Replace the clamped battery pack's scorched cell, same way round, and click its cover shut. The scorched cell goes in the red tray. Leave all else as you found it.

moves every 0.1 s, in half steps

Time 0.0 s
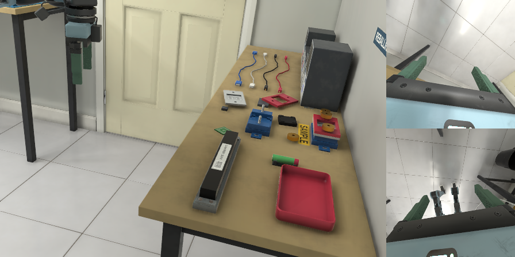C525 R414554388500600500506500400110e400514313 L441573474499600500494500600110e390531531

hold
B503501499
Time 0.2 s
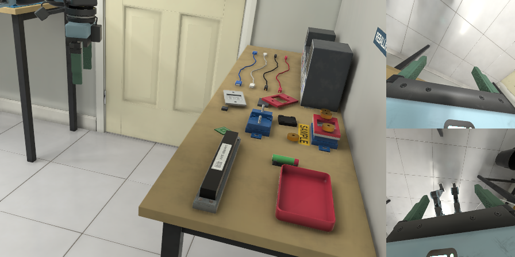C525 R414554388500600500506500400110e400514313 L441573474499600500494500600110e390531531

B510502495
B520504490
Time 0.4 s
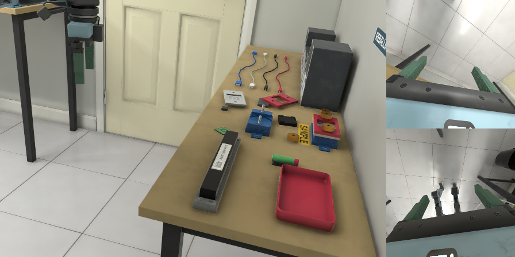C525 R416554388500600500505500400110e401514313 L443572473500600500495500600110e392531531

B530506485
B540508480
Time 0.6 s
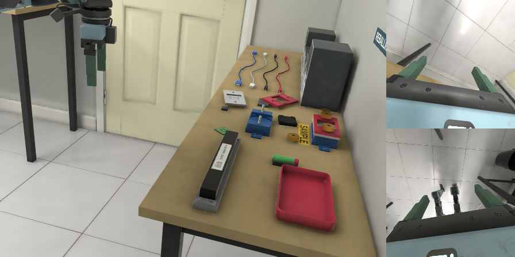C525 R423554387500600500503500400110e405514313 L452572472499600500497500600110e401531531

B548510476
B554511473
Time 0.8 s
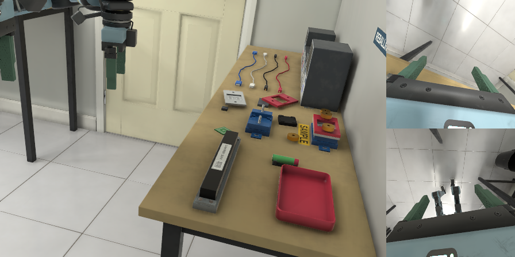C525 R432554386500600500499500400110e412514312 L465573469499600500501500600110e415531530

B559511471
B563512469
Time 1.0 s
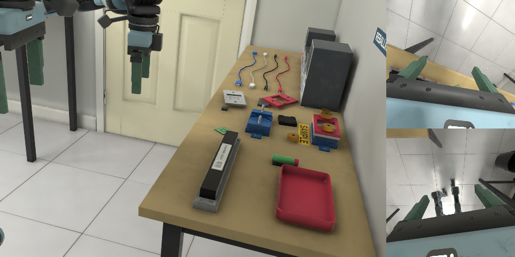C525 R444554383500600500494500400110e420514311 L481573466499600500506500600110e433531528

B565512467
B566512467
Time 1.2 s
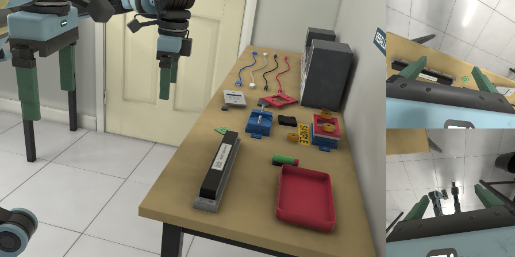C525 R457554380500600500489500401110e429514309 L498573460499600500511500599110e452531526

B565512467
B563512469
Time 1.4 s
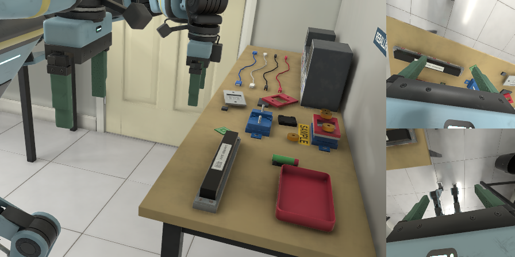C525 R469554376500600500484500401110e437514307 L514573454499600500516500599110e472531522

B559511471
B553510473
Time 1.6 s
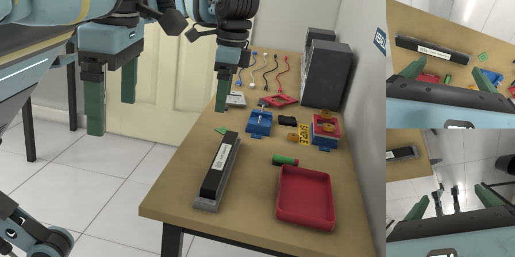C525 R480554373500600500480500402110e446514305 L529573449499600500520500598110e490531518

B546509476
B539508481
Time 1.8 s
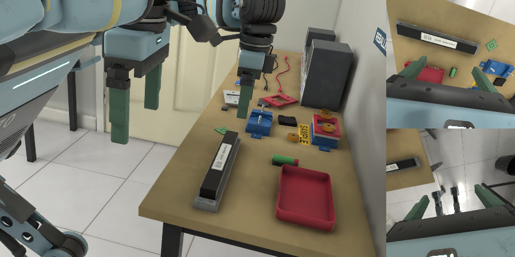C525 R488554369500600500476500403110e452514303 L539573444499600500523500597110e504531514

B530506486
B520504490
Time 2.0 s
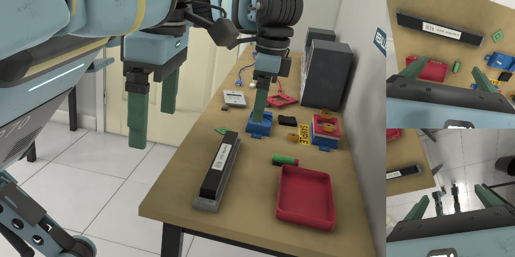C525 R494554367500600500475500403110e456514301 L546573441499600500525500597110e513531511

B510502495
hold
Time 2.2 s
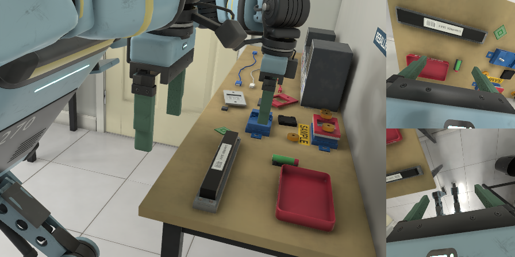C525 R495554367500600500474500403110e458514300 L547573440499600500526500597110e517531510

hold
hold
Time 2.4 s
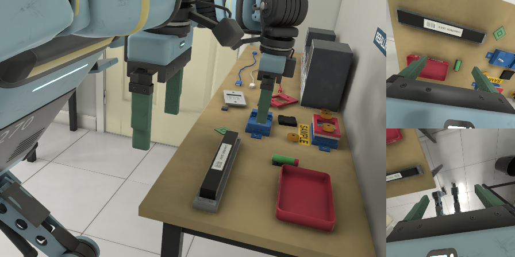C525 R494554367500600500474500403110e458514300 L547573440499600500526500597110e517531510

hold
hold
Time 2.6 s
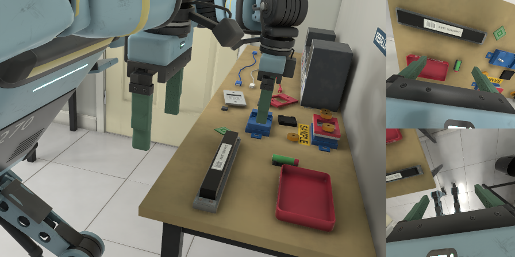C525 R494554367500600500474500403110e457514300 L547573440499600500526500597110e517531510

hold
hold
L498502499500494500500
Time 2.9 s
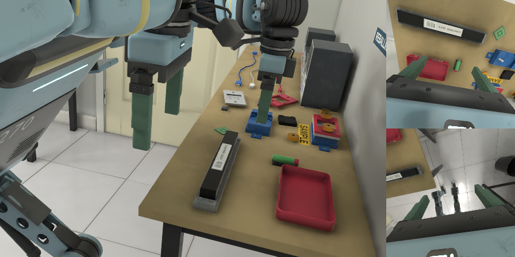C525 R494554367500600500474500403110e457514300 L547573440499600500525500597110e517531510

L496504499500488497500
L491506496500480497500
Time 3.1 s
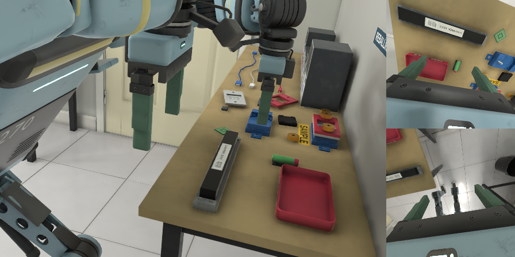C525 R494554367500600500474500403110e458514300 L546573440500600500519500598110e517531510

L488508496500472500500
L486510495500468500500
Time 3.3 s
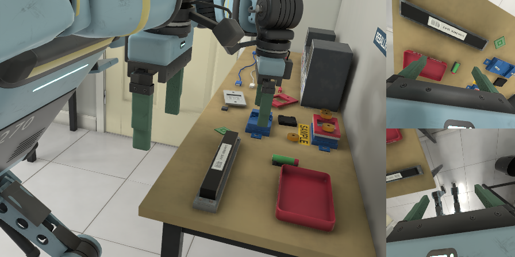C525 R494554367500600500474500403110e458514300 L545574439500600500508500600110e517531510

L485512494500466500500
L484512495500464500500
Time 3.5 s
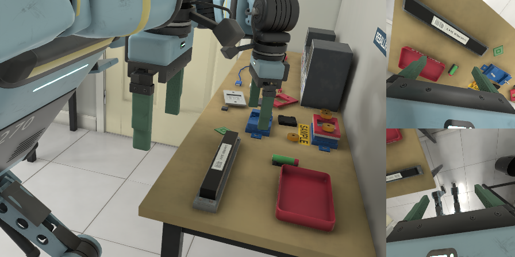C525 R494554367500600500474500403110e458514300 L543576438500600500494500600110e517531510

L484512495500464500460
L485510494499464502460e499498502
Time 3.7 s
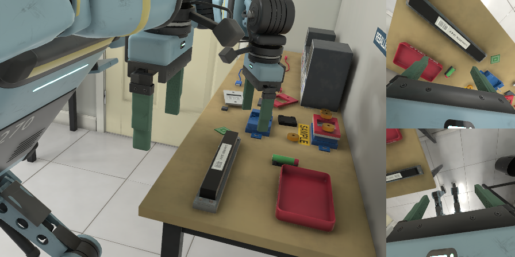C525 R494554367500600500474500403110e458514300 L541577438500600500481500598096e517532510

L485510494499464502460e498494503
L485510494500466500466
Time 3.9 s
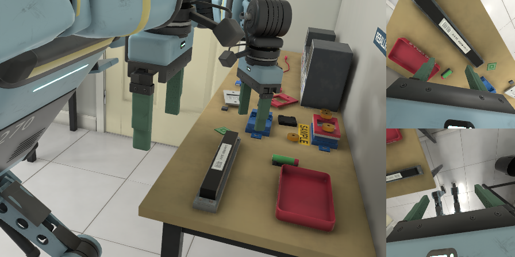C525 R494554367500600500474500403110e458514300 L540578437500600500467500595067e516531511

L485512494500466500500
L484514495500464500500
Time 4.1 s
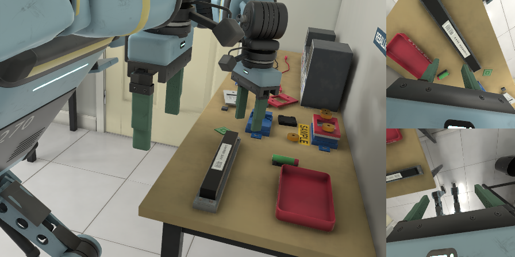C525 R494554367500600500474500403110e458514300 L538579436500600500455500589055e517531510

L484512495500464500500
L485510494500464500500
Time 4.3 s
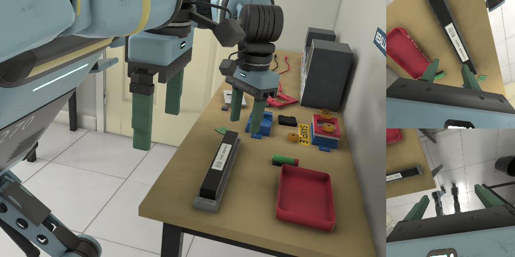C525 R494554367500600500474500403110e458514300 L536581436500600500443500582055e517531510

L485510494500466500500
L486512495498466499500
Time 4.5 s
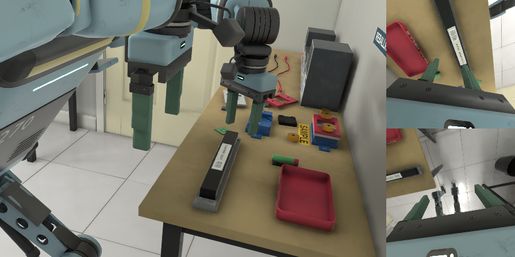C525 R494554367500600500474500403110e458514300 L535582435500600500433500574055e517531510

L485512496497464500500e498496503
L484510495499464502500
